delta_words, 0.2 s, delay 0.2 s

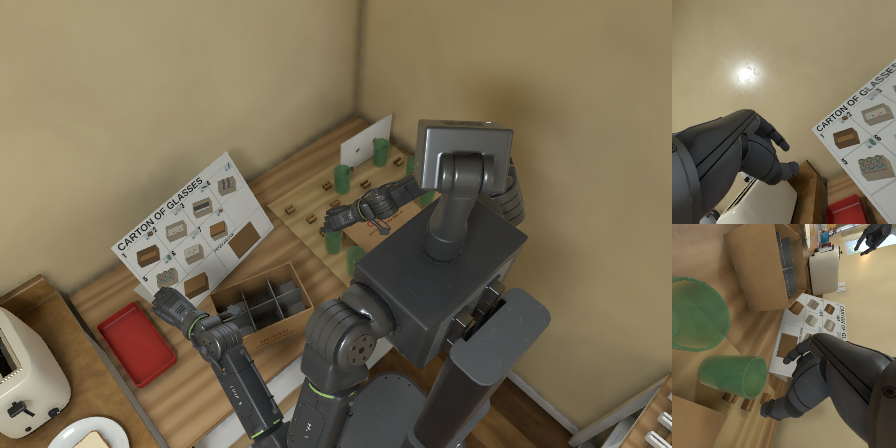R -1 1173 860, -28 80 53, -88 0 -47, 39, tips 12 4 105, 13 76 106, 5 37 62, -9 34 56, -18 33 50. L -379 1015 529, -57 70 42, 57 71 -41, 9, tips 13 -24 104, 13 -55 105, 6 -37 62, -9 -34 56, -18 -33 50. Base. Camera 2173, 0 81 59, 100 0 0

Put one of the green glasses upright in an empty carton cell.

R left 1 down 3 open 10t500493500i500506500m500500500r500500500l500500500 L right 0 close 1t500500500i500500500m500500500r500500500l499500499 B500500500
